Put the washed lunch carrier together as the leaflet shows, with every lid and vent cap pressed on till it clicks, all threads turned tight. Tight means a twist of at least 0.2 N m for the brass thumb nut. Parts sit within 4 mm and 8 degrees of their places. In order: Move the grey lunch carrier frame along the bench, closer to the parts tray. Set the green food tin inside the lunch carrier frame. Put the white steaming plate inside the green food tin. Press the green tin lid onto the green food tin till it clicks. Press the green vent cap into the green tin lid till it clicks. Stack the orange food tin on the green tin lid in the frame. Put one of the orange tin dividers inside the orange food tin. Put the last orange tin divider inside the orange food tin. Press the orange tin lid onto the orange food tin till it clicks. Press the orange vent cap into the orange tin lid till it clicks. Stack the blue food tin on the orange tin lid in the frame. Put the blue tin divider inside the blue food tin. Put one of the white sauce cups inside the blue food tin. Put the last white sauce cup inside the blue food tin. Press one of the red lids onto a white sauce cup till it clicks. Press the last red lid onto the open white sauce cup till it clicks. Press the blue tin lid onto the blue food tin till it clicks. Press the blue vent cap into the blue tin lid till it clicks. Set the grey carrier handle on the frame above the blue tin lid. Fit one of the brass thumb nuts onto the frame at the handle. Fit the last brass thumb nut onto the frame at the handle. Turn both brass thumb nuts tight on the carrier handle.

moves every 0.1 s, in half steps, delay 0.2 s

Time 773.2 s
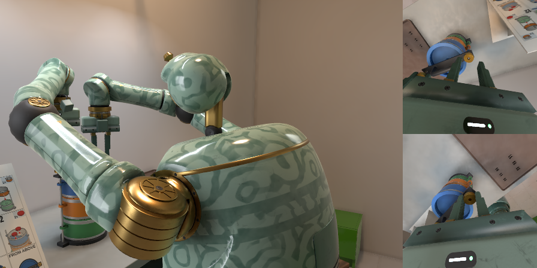C508 R422554518500600500590501543026e491516534 L404546484500600500409500458037e420515418

R502512499
R502498499
hold
hold
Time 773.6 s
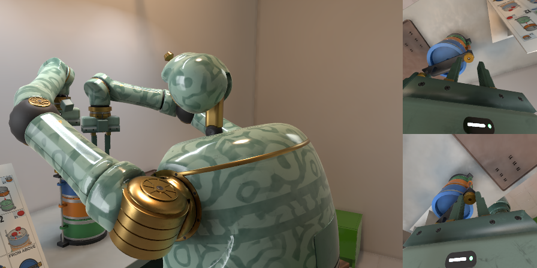C508 R422554518499600500590501543026e491516535 L404545484500600500409500458037e420515418

hold
hold
hold
hold
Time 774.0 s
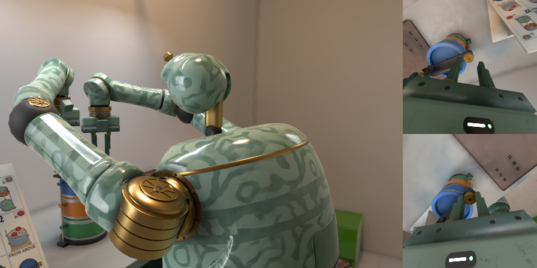C508 R422554518500600500590501543026e491516534 L404546484500600500409500458037e420515418

hold
R501496497502498499500
R502496495
R502500495
R501506497
R502510499
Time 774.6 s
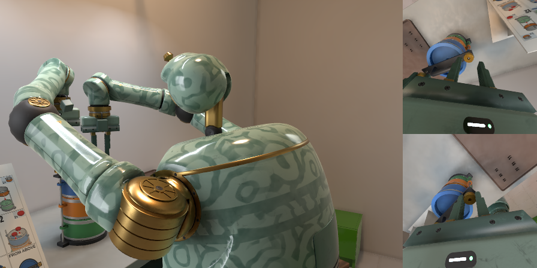C508 R422553518500600500590500544026e491516534 L404546484500600500409500458037e420515418

R502510499
R502508499
R502510499
R502508499
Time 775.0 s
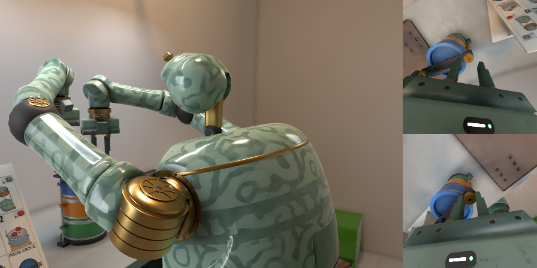C508 R422555518500600500590500544026e491517535 L404546484500600500409500458037e420515418

R502504499
hold
hold
hold
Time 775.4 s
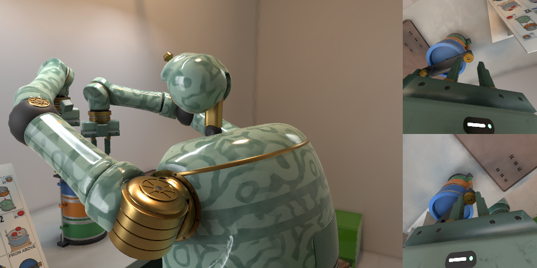C508 R422557518500600500590500544026e491518535 L404546484500600500409500458037e420515418

hold
hold
hold
hold
hold
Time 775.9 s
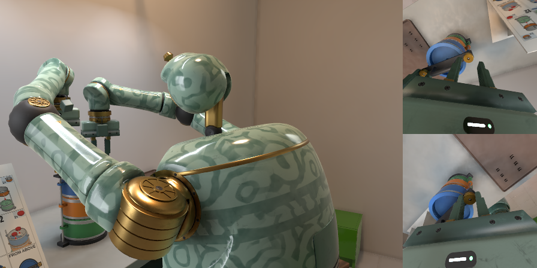C508 R422557518500600500590500544026e491518535 L404546484500600500409500458037e420515418

hold
R502500499500544500500 L501514504502504499497
R502500499500586500500 L501530508501508497500
R502500499500600500500 L501534508501506497500
R502500499500600500500 L502528506
R502500499500600500500 L501524502
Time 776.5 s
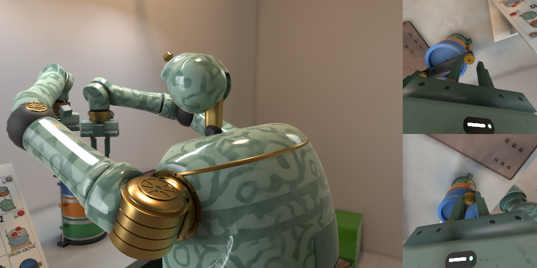C508 R422557518500600500600500503026e491519536 L404550486501600500408501461034e419518418

R502500499500600500500 L502524499
R502500499500600500500 L502524499500502500500
R502500499503602501500 L499520498
R502500499503602501500 L502512499
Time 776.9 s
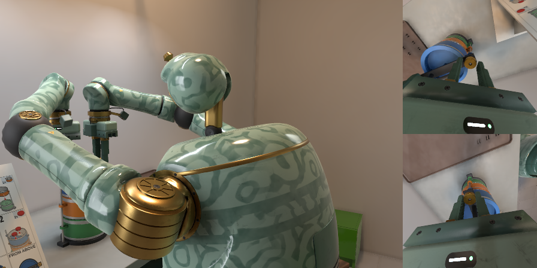C508 R422557518500600500575500433026e490521536 L404556486501600501408501461034e417522418

R502500499500586500510
R502500499500516500508
R502500499501438502500
R502498499501404502500e503494501
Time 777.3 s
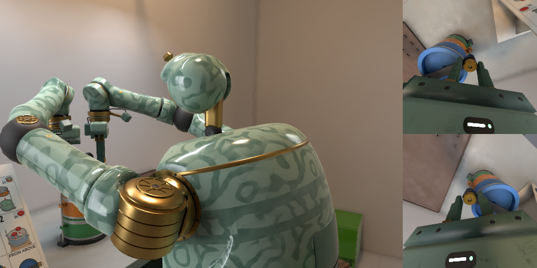C508 R422557518501600499520499402036e489523536 L404558486501600501408501462034e416524417

R502498499500400500500
R500498500500402500500
R500498500500400500500
R502498499500398500500
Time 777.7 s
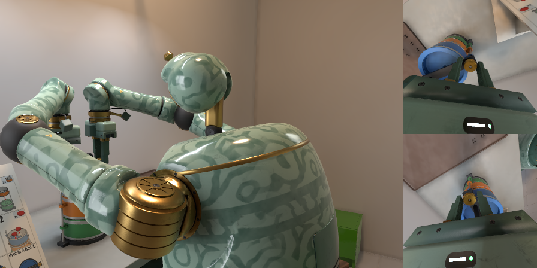C508 R423557518500600500578500437034e490522536 L404558486501600501408501462034e416524417

R502498499500400500500
R502498499500400500500
R501500497500406500500
R501502497500442500500
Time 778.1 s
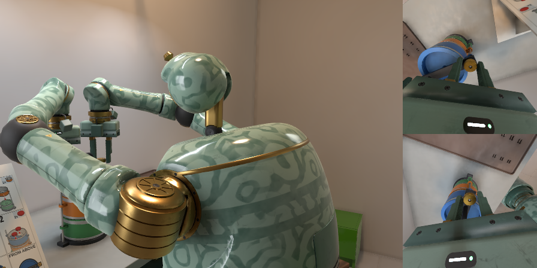C508 R423557518500600500600500509034e491519536 L404558486501600501408501462034e416524417

R500506500
R502506499500498500500
hold
hold
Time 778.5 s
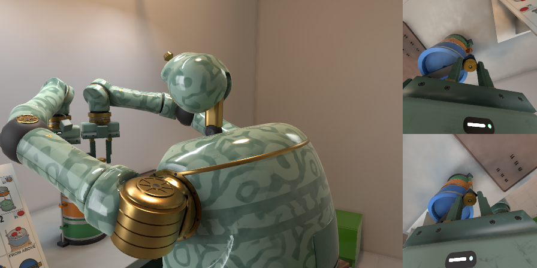C508 R422558518500600500590500543034e491518536 L404558486501600501408501462034e416524417

hold
hold
R500498500500542500484 L499498498500542500484
R500498500500586500500 L499498498500584500500
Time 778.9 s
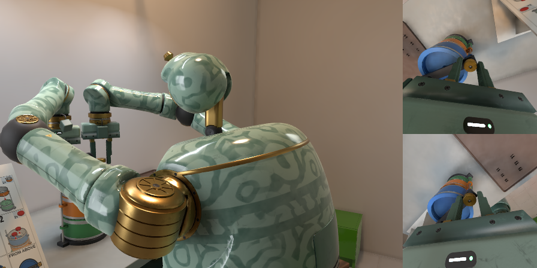C508 R423558517500600500590500543034e491518536 L404558486501600501408501462034e416524417

R502498499500600500500 L502500499500600500500
R502498499500600500500 L502498499500600500500
R502498499502600499500 L502498499502600499500
R502498499503600501500e495520504 L502498499502600499490
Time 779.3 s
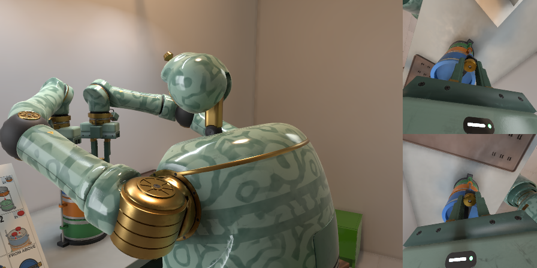C508 R422558518500600500599500484026e491520536 L404558486501600501402501521026e416522417

R501498497501600502500 L502498499500600500500
R502498499501600502500 L502498499501602502500
R501498497501600502500 L502498499503602501500
R500498500501588502510 L502498499500586500510
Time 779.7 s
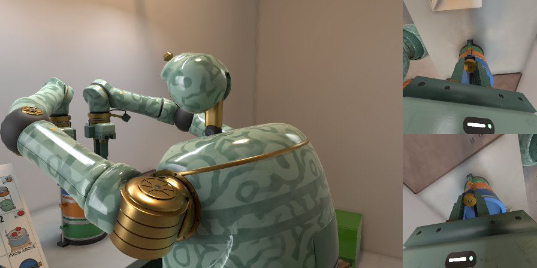C508 R423558518500600500560500420026e489523537 L404558486501600501444500583025e417519416

R500498500500516500508 L502498499500516500509
R501498497500440500500 L502498499500440500500
R501500497500406500500 L499498498500404500500
R500500500500398500500 L502500499500398500500e494516500
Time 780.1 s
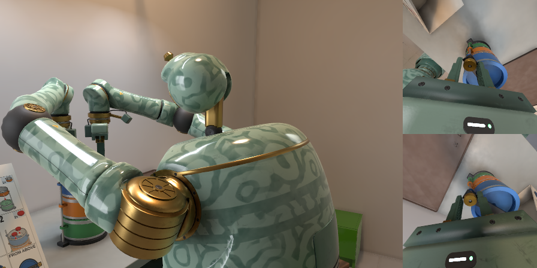C508 R423558518501600500532499405034e489525537 L404558486501600501474500596034e418518416

R501498502500398500500 L502500499500398500500
R502498499500400500500 L502498499500400500500
R502498499500400500500 L502498499498400501500
R502498499500400500500 L502498499500400500500
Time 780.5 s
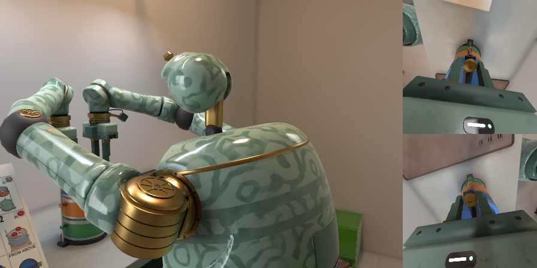C508 R422558518500600500589500454034e490522536 L404558486502600501414501551034e416521416

R502498499500400500500 L500500500500400500500
R501498497499414498484 L501500497500414500484
R502498499500484500500 L502500499500484500500
R502500499501560502500 L502498499500560500500
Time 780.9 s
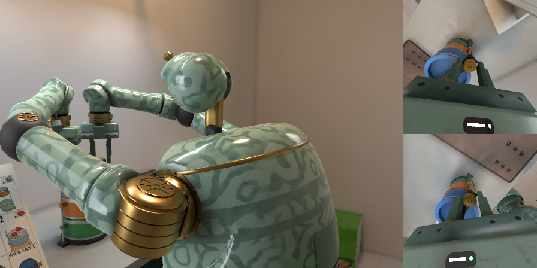C508 R423558518500600501596500527033e491519536 L404558486501600501402501479034e416523417

R502498499500596500500 L502498499500596500500
R501498497500602500500 L502498499500602500500
R501498497501602502490 L502498499500600500490
R501498497501600502500e493522505 L502498499500600500500
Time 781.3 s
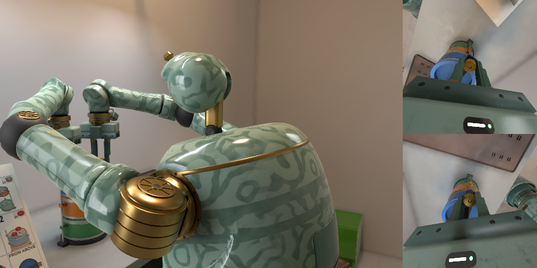C508 R422558518501600500599499484026e491519536 L404558486501600501402501521026e416522416

R501498497501600502500 L502498499500600500500
R499498498501600502500 L502498499500600500500
R499498498501600502500 L502498499502600499500
R499498498501588502510 L502498499502588499510
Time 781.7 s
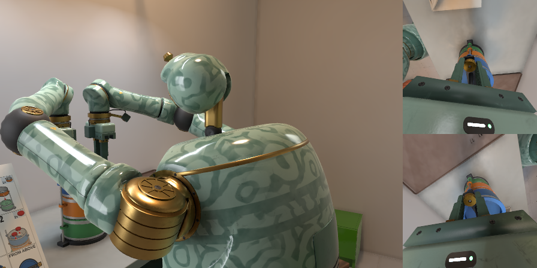C508 R423558518501600500560499420026e489523536 L404558486501600501444500583026e417519416

R500498500501516502508 L502498499500516500508
R502498499501438502500 L502498499500438500500e496512501
R502500499500406500500 L502498499500406500500
R502500499500400500500 L501500497500400500500
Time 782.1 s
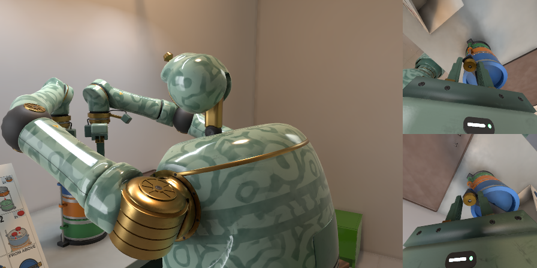C508 R422558518500600500532500405034e489525537 L404558486501600500473500596034e418518416

R500500500500400500500 L502500499500400500500
R500498500500400500500 L500498500500400500500
R501496497500400500500 L500498500500398500500
R501498497500398500500 L502498499500398500500
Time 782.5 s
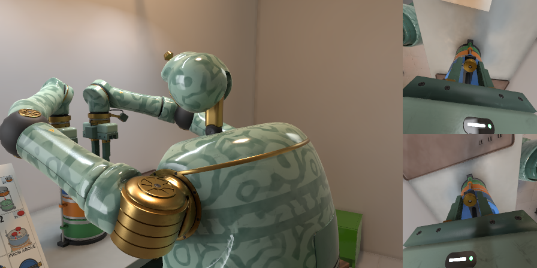C508 R422558518500600500588500453034e490522536 L404558486501600501414501552034e416521416

R502498499500400500500 L502500499500400500500
R502498499500414500484 L502500499500414500484
R502498499500484500500 L501498497500484500500
R502498499500560500500 L502498499500560500500
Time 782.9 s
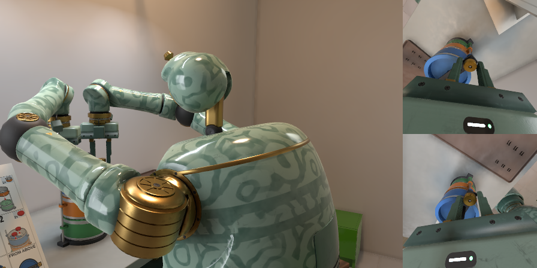C508 R422558518500600500596500527034e491519536 L404558486501600501402501478034e416523417

R500498500500594500500 L502498499500594500500
R500498500500600500500 L502498499500600500500
R502498499501602502500 L502498499500602500500
R502498499501600502490e493518505 L501498497500600500490
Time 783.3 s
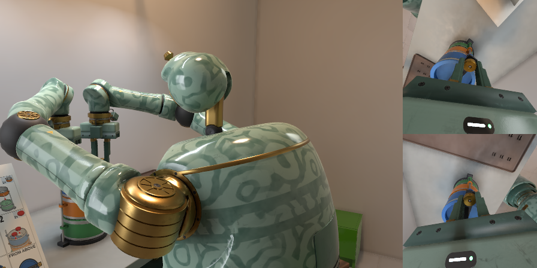C508 R422558518500600500599500485025e491519536 L404558486501600501402501521026e416522416

R502498499500600500500 L501498497500600500500
R502498499500602500500 L501498497500602500500
R502498499501600502500 L501498497501600502500
R502498499501586502510 L499498498501586502510
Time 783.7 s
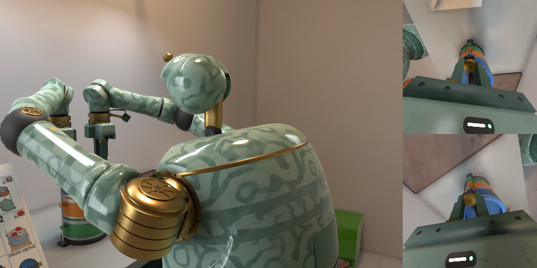C508 R422558518500600500560500420025e490523537 L404558486502600501444500583026e417520416

R502498499500514500509 L500498500500514500508
R501500497499438498500 L502496499500438500500
R499500498500406500500 L502498499500406500500
R502498499500400500500 L501498497500400500500e493516498
